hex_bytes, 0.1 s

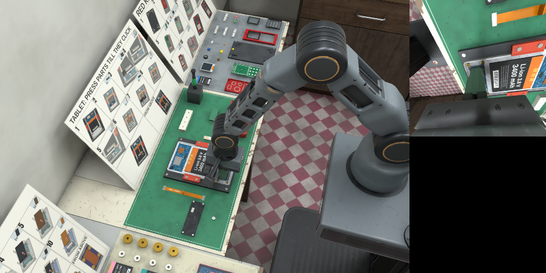R 43 1085 694, 0 100 0, -96 0 28, 0. Base. Camera 1121, -1 80 60, 100 1 0

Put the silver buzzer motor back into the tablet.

8078007CD800800800FFB800800800
